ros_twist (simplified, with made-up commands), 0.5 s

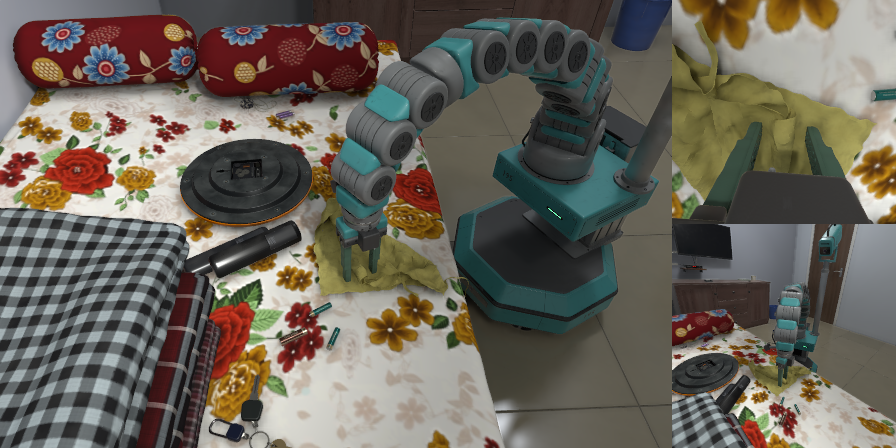R 686 104 16, 0 0 -100, 99 -12 0, 42. Camera 1035 641 771, -34 -62 -70, -87 49 -1

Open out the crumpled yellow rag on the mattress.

twist: {linear: {x: 0.000, y: -0.001, z: 0.000}, angular: {x: 0.01, y: 0.00, z: 0.00}}
gripper: {position: 0.014}
